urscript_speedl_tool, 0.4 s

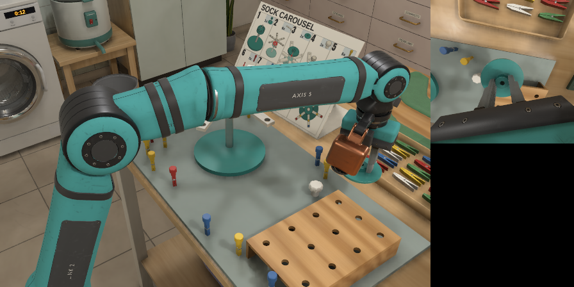R 315 668 788, 0 100 0, 84 0 -55, 27. Camera 807, -2 61 79, 100 3 0

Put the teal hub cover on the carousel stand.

speedl(in_tool([0.026, -0.223, -0.146, -0.01, -0.02, -0.16]), a=5)
rq_move(255)
